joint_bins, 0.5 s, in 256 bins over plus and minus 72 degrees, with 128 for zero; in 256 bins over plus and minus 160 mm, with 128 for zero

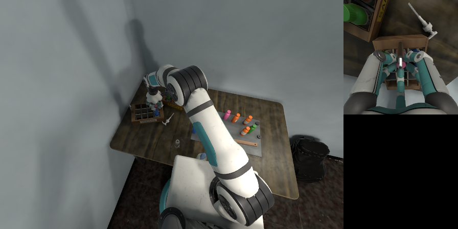R joints -42 59 75 0 46 -102, 542 428 105, 0 0 -100, -80 60 0, 26, tips 0 -21 145, 20 -6 146, 12 17 146, -12 17 146, -19 -6 146. Torso joints 742. Base. Camera 9 203 923, 51 10 -86, 20 -98 0

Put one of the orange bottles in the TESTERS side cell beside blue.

129 115 134 129 134 128 45 128 128 128 129 128 128 128 128 128 127 129 128 128 128 129 128 128 128 128
